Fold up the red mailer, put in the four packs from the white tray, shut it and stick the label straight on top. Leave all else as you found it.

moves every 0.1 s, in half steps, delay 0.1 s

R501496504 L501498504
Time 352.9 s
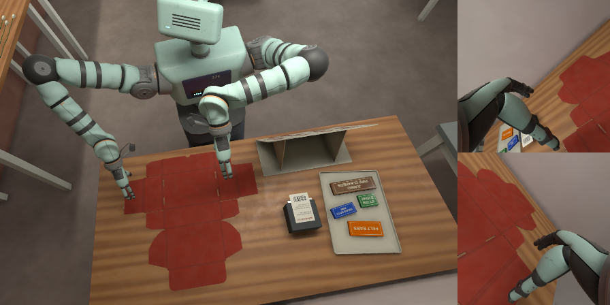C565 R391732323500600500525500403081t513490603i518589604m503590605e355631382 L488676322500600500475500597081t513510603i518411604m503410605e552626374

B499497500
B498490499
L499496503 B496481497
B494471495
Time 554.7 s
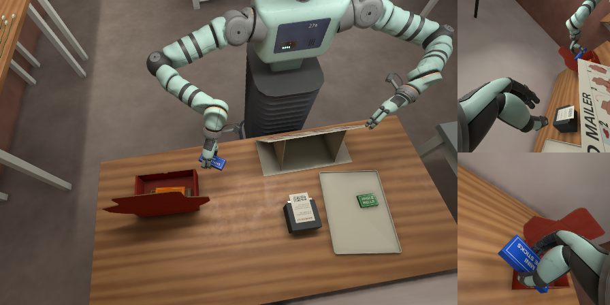C565 R474712339500600500458500409039t513514604i518565605m504565605e431660414 L614680357461587469564549559026t513480605i518441605m503441606e690667440

R408538468500472500500
R396542464500468500500
R394544464498468501500
R394544464498470501500
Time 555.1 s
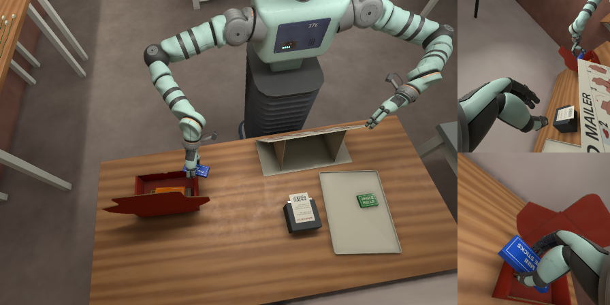C565 R456720333501600501477501403039t513514604i518565605m504565605e429658420 L614680357461587469564549558026t513480605i518441605m503441606e690667440

R396542462498472501500
R398544463498478501500
R408554466498484501500
R440578477
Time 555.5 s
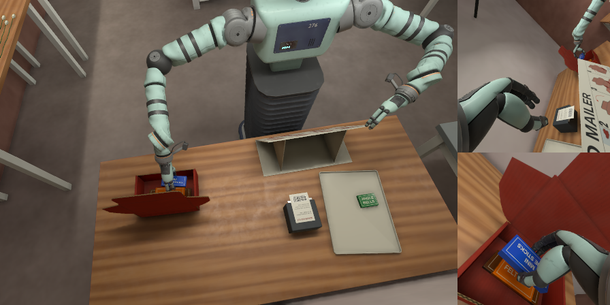C565 R433731324501600500497500400039t513514604i518565605m504565605e431665417 L614680357461587469564549559026t513480605i518441605m503441606e690667440

R476596489499496503500
R494582495
R502556499
R505532503
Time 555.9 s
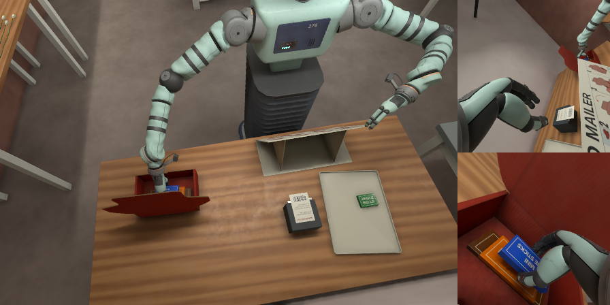C565 R424749321500600500502500400039t513514604i518565605m504565605e439680410 L614680357461587470564549559026t513480605i518441605m503441606e690666440

R503518503t500506500i500497500m500498500
R503508501t500502500i500499500m500499500
Rt500499500i500501500m500501500
Rt500499500i500502500m500501500
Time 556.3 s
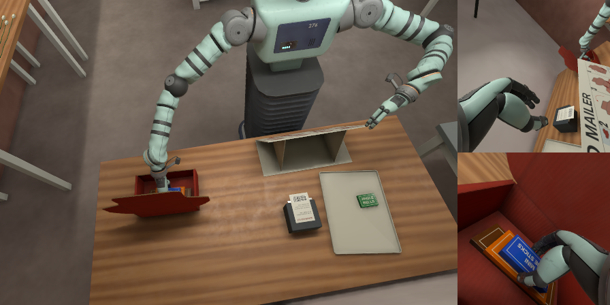C565 R424754321500600499502499400040t513513605i518565605m504565605e442683408 L614680357461587469564549558026t513480605i518441605m503441606e690666440

Rt500498500i500503500m500502500
Rt500498500i500503500m500503500
R501500502502500499500t500494500i500507500m500506500
Rt500493500i500510500m500508500
Rt500495500m500508500
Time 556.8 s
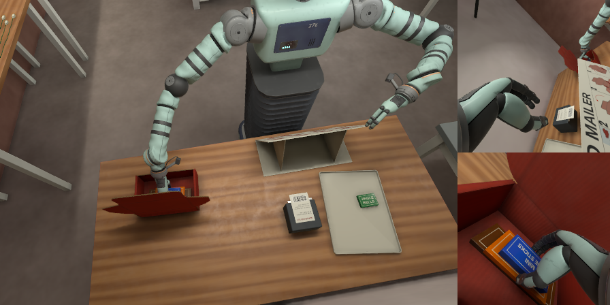C565 R424754321500600500502500400047t513510605i518568605m504569605e442683408 L614680357461587469564549559026t513480605i518441605m503441606e690667440

Ri500502500m500508501
Rm500503501
Rm500499500
R503492503m500497500
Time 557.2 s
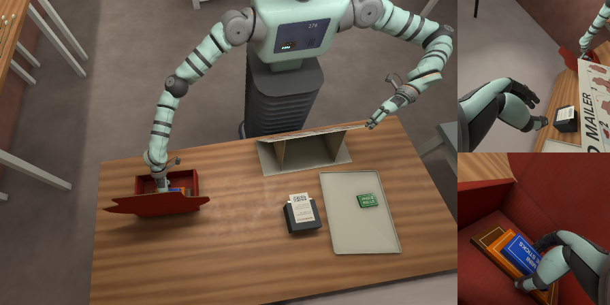C565 R424755320500600500502500400059t513505605i518575605m504577605e442683408 L614680357461587470564549559026t513480605i518441605m503441606e690667440

R503476503
R501454502
R503424501
R511402507500502500500t500497500i500503500m500503500
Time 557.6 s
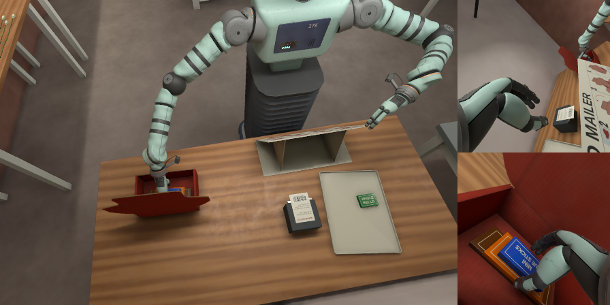C565 R424750320500600500502500400058t513504605i518574605m504575605e440680410 L614680357461587469564549559026t513480605i518441605m503441606e690666440

R538406520500506500500t500496500
R568422531500510500500
R590438539499514498500
R599448540501520497500
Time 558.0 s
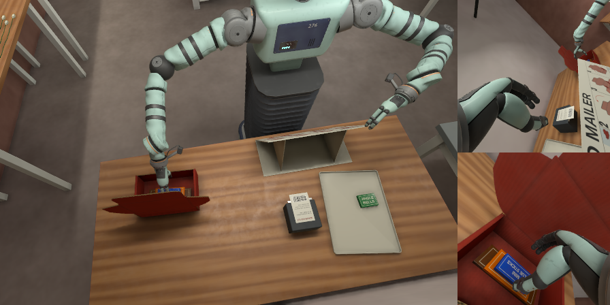C565 R432731324499600500497500400063t513501605i518577605m504577605e431665417 L614680357461587470564549558026t513480605i518441605m503441606e690667440

R601454540501524497500
R600454538500528500500
R600454538500530500500
R597452536499530498500
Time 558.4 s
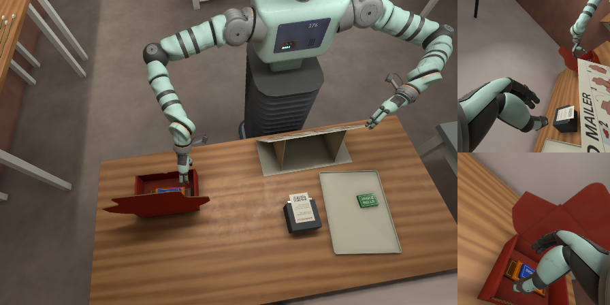C565 R454721332499600500479500402064t513501605i518577605m504577605e429657420 L614680357461587470564549559026t513480605i518441605m503441606e690667440

R586458532501526497500
R571466526502520499500
R550476518500514500500
R529484512500508500500
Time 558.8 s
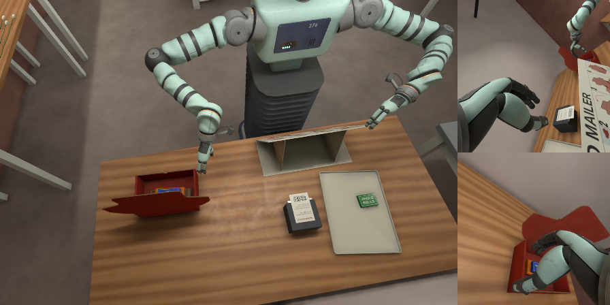C565 R473713338500600500461500408064t513501605i518577605m504577605e431659415 L614680357461587469564549559026t513480605i518441605m503441606e690667440

R513492507
hold
hold
hold
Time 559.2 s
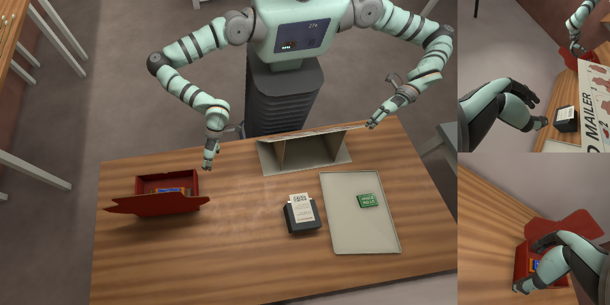C565 R476711340500600500457500410064t513501605i518577605m504577605e432660412 L614680357461587469564549558026t513480605i518441605m503441606e690666440

hold
hold
R501498502
R501498504500502500500
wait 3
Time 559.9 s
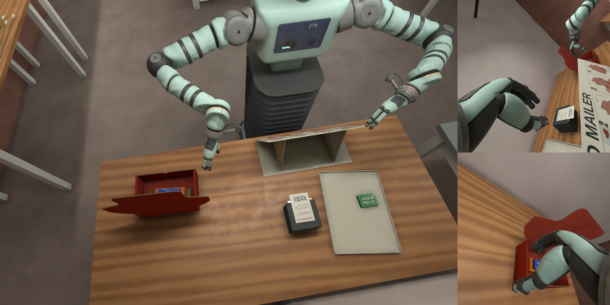C565 R477711340500600500457500410064t513501605i518577605m504577605e432660412 L614680357461587469564549559026t513480605i518441605m503441606e690667440

B500500502
B500500508
B500501516
B501501524
B501501532
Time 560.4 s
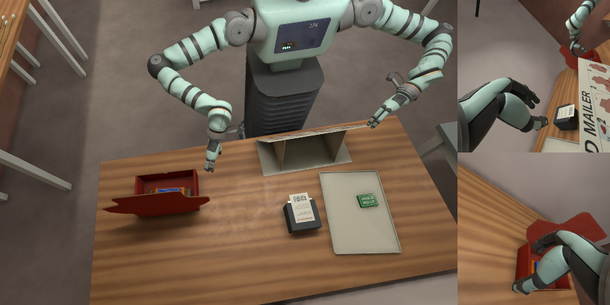C565 R480711338500600500459500409064t513501605i518577605m504577605e433660409 L617680358462587469563549560026t513480605i518441605m503441606e691667443

B501501540
B501501547
B501502554
B501502560
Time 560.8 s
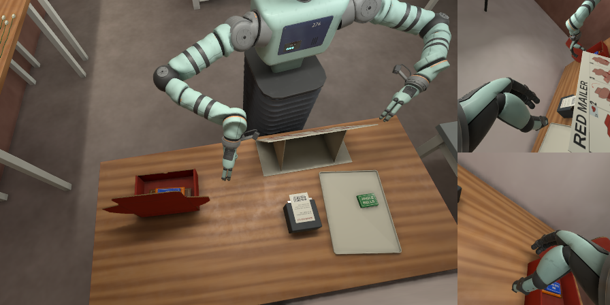C565 R496711329500600500470500405064t513501605i518577605m504577605e441660394 L629680366466587464555549567026t513480605i518441605m503441606e692667459

B501502565
B501502569
B501502573
B501503576
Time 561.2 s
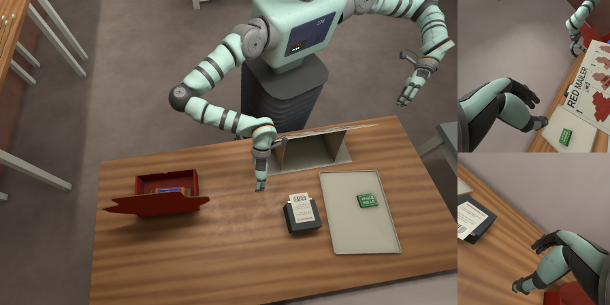C565 R525711319500600500490500401064t513501605i518577605m504577605e458660371 L648680382474587458540549577026t513480605i518441605m503441606e691667486

B501503578
B501502580
B502502580
R498498501 B502503579
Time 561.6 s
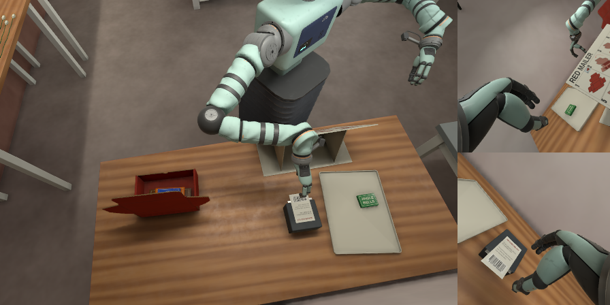C565 R561711314500600500514500401064t513501605i518577605m504577605e484660349 L666680406485587453520549585026t513480605i518441605m503441606e682667517

B501503577
B501502575
B501502572
B501502567
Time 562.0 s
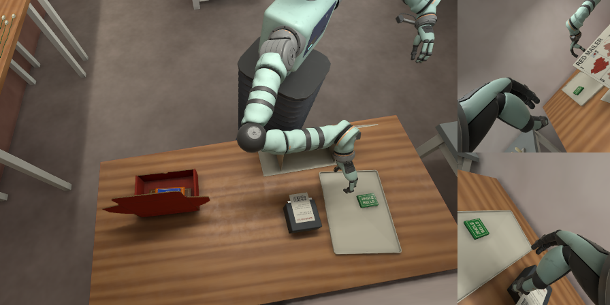C565 R598711319500600500538500407064t513501605i518577605m504577605e514660334 L677680433497587451499549587026t513480605i518441605m503441606e666667545

B501502562
B501502557
B501502551
B501501544
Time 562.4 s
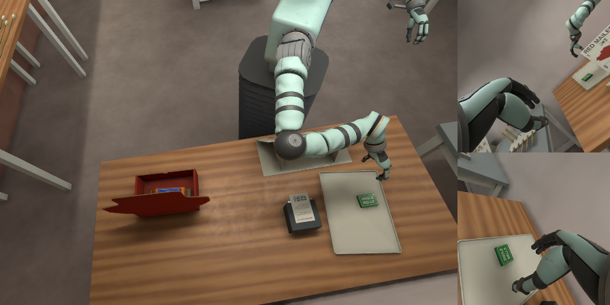C565 R626711329500600500555500417064t513501605i518577605m504577605e541660328 L681680456507587451482549585026t513480605i518441605m503441606e648667564

B501501536
B501501529
B500501521
B500500512
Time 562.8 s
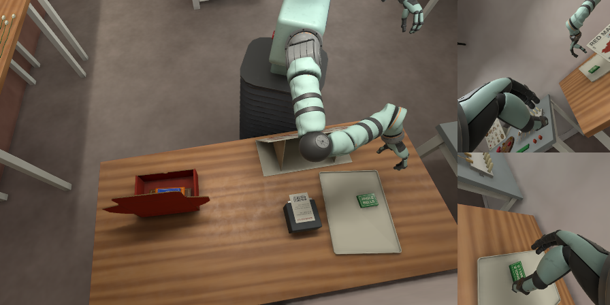C565 R642711338500600500565500424064t513501605i518577605m504577605e557660326 L681680471512587452472549582026t513480605i518441605m503441606e636667574

hold
hold
hold
hold
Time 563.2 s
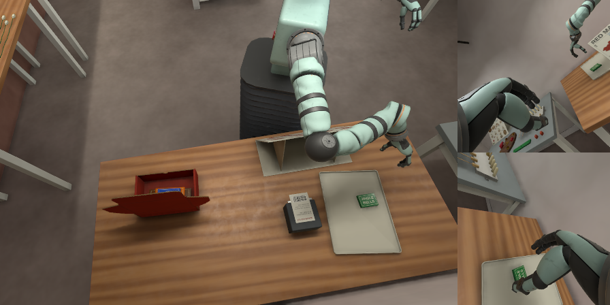C565 R644711340500600500567500425064t513501605i518577605m504577605e560660326 L681680473513587452471549582026t513480605i518441605m503441606e633667575

hold
R497498499500502500500
R496506487500508500500t500501500
R492516469500516500500
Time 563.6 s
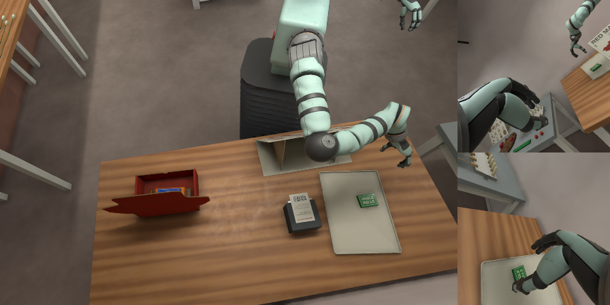C565 R644711339500600500565500424064t513501605i518577605m504577605e560660326 L681680473513587452471549582026t513480605i518441605m503441606e633667575

R488532443500530500500
R484546423500540500500
R484552415499544498500
R484560415497546499500
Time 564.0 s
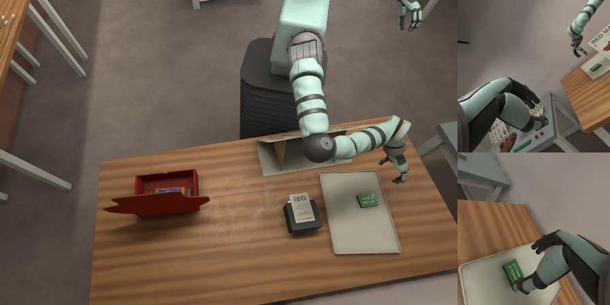C565 R642720325500600501545501411063t513501605i518577605m504577605e559663327 L681680473513587452471549582026t513480605i518441605m503441606e633667575

R485574431498538501500
R489584451498526501500
R493580473497516499500
R495568491
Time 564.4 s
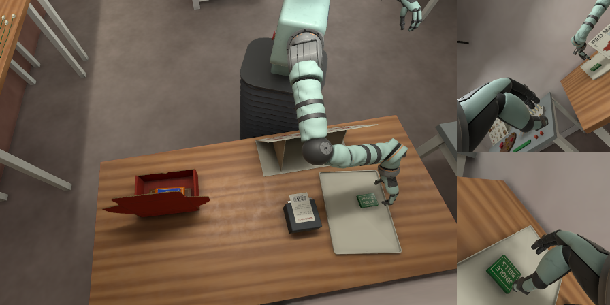C565 R639737311499600500522500402063t513501605i518577605m504577605e561672329 L681680473513587452471549582026t513480605i518441605m503441606e633667575

R497548499
R498528501
R499510503
hold
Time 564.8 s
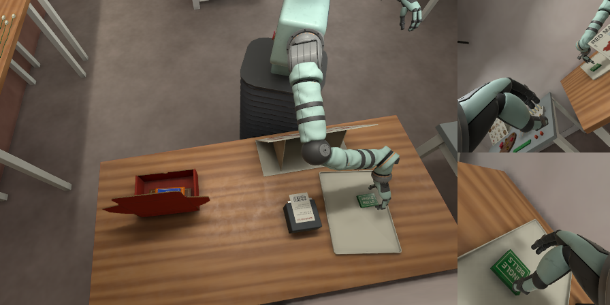C565 R639747311500600500520500402063t513501605i518577605m504577605e563679331 L681680473513587452471549582026t513480605i518441605m503441606e633666575

hold
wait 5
R498504501500502500500
R498516501
R496532501500504500500
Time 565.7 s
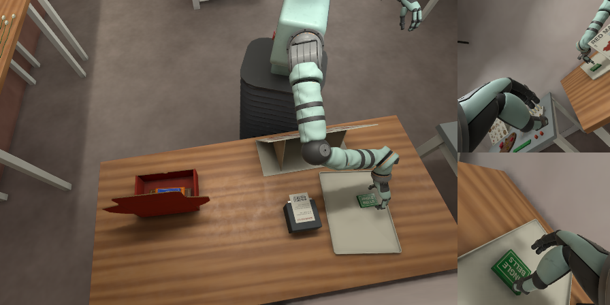C565 R639748311500600500520500402063t513501605i518577605m504577605e563680332 L681680473513587452471549582026t513480605i518441605m503441606e633666575

R496544501500506500500
R498542501
R498534501
R498522501
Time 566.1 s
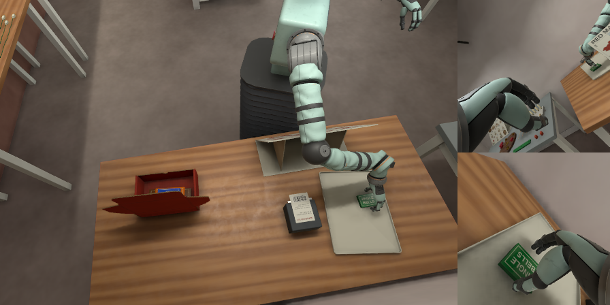C565 R639757311500600500517500401063t513501605i518577605m504577605e565685334 L681680473513587452471549582026t513480605i518441605m503441606e633667575

R498512501t500502500i500498500m500497500
R498504501t500504500i500495500m500495500
Rt500504500m500495500
Rt500504500i500495500m500495500
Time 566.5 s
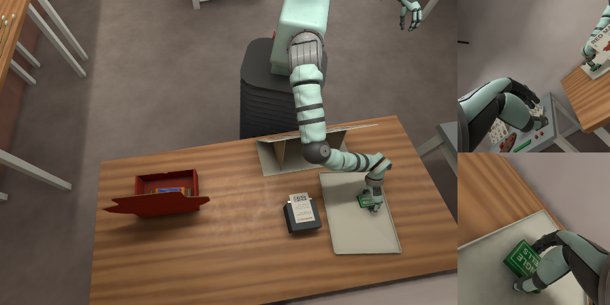C565 R639761311500600500517500401060t513503605i518575605m504575605e566687336 L681680473513587452471549582026t513480605i518441605m503441606e633666575

Rt500504500i500495500m500495500
Rt499504500
Rt499500500i500499500m500499500
Rt500504500i500498500
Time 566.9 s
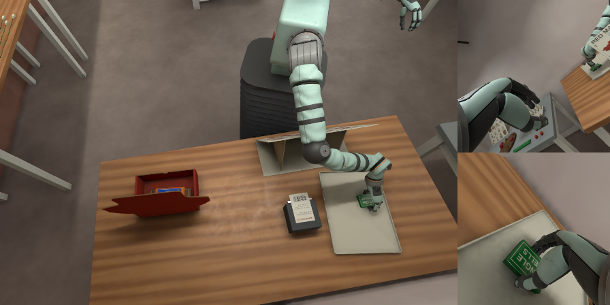C565 R639761311500600500517500401051t513507605i518570605m504570605e566687336 L681680473513587452471549582026t513480605i518441605m503441606e633667575

Rt501509500i500495500m500498500
Rt501511499i499493499m500497499
hold
Rt501511499i500492499m500495499
hold
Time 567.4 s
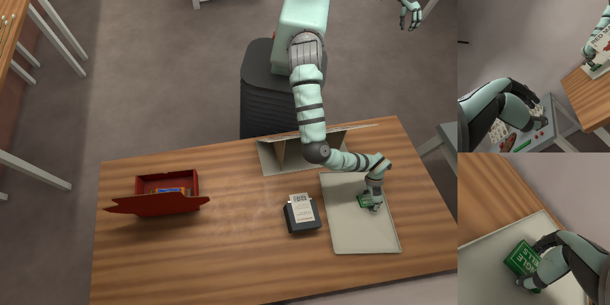C565 R639761311500600500517500401049t513508604i517569605m504570605e566687336 L681680473513587452471549582026t513480605i518441605m503441606e633667575

Rm500496500
R498494501
R498478501
R499454503e495474485
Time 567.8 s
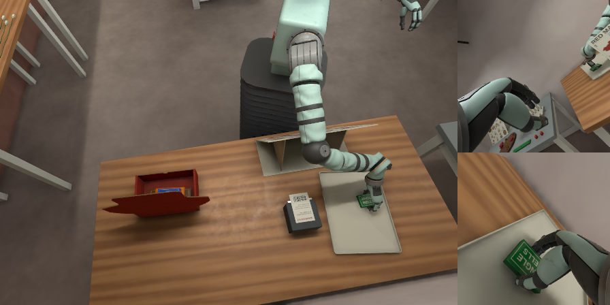C565 R639760311500600500517500401048t513508604i518569605m504569605e565687336 L681680473513587452471549582026t513480605i518441605m503441606e633667575

R499424503
R498396501t501510500
R499384503i499493500
R501384510502494499500
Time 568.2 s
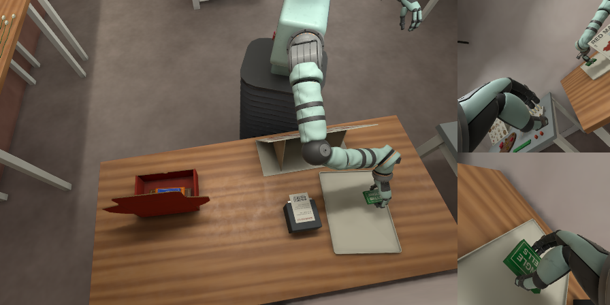C565 R639742311500600499517499401048t513508605i518569605m504569605e563678331 L681680473513587452471549582026t513480605i518441605m503441606e633667575

R507394536502480499500t500511499
R511408562501466502500t500512499
R513426580501454502500
R513442588500450500500i500492499
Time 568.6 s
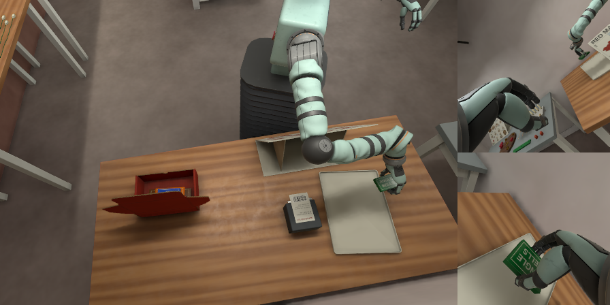C565 R641721320500600500535500406048t513508605i517569605m503569605e560666327 L681680473513587452471549582026t513480605i518441605m503441606e633667575

R513452580500454500500
R512460565503460501500
R509472548503472501500
R503484529500484500500
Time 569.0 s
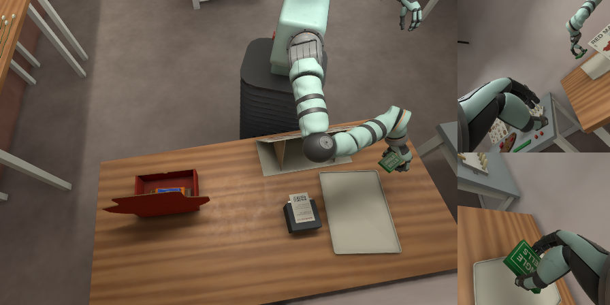C565 R644712336500600500563500422048t513508605i518569605m503569605e559662326 L681680473513587452471549582026t513480605i518441605m503441606e633667575

R500492515500492500500
hold
R498496501502500499500
hold
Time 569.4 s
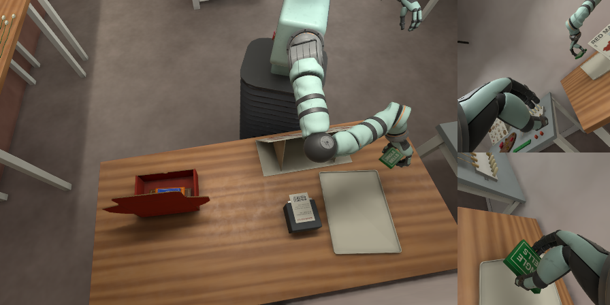C565 R644711339500600500567500426048t513508605i518569605m503569605e560661326 L681680473513587452471549582026t513480605i518441605m503441606e633667575

hold
hold
B500500496
B500500488
B499499479
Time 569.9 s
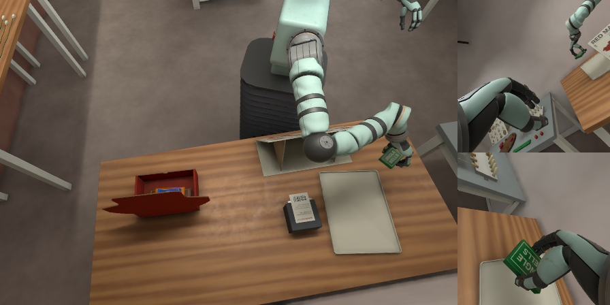C565 R643711338500600500566500425048t513508605i518569605m503569605e559661326 L681680473513587452471549582026t513480605i518441605m503441606e634667575

B499498471
B499498464
B498499456
B498498449
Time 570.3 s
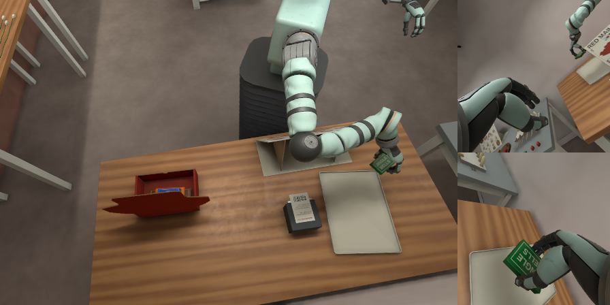C565 R632711331500600500560500420048t513508605i518569605m503569605e546661327 L681680462509587451478549584026t513480605i518441605m503441606e643667568

B498498443
B497498437
B497497432
B497497428
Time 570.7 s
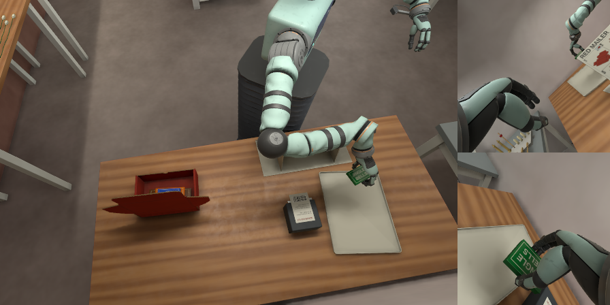C565 R607711321500600500545500411048t513508605i518569605m503569605e522661331 L678680441500587451493549587026t513480605i518441605m503441606e659667552

B497497425
B497497423
B497497421
B497497420
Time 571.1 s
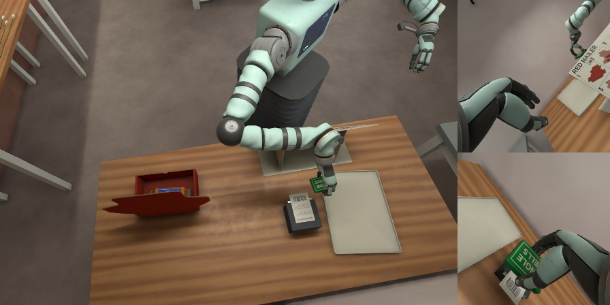C565 R571711314500600500523500403048t513508605i518569605m503569605e491661344 L668680414489587452514549586026t513480605i518441605m503441606e676667526

B497497421
B497497423
B497497425
B497497428
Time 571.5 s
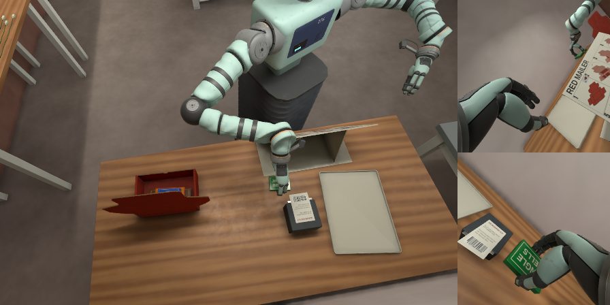C565 R533711316500600500498500400048t513508605i518569605m503569605e463661365 L652680389477587456534549580026t513480605i518441605m503441606e687667496

B497498432
B497498436
B498498442
B498498448
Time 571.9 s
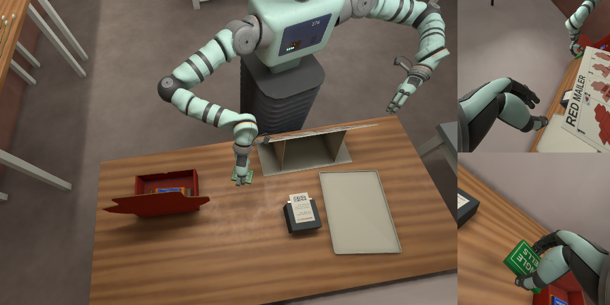C565 R501711325500600500477500403048t513508605i518569605m503569605e443661388 L633680371468587462551549571026t513480605i518441605m503441606e690667468

B498498455
B499498463
B499499470
B499499478
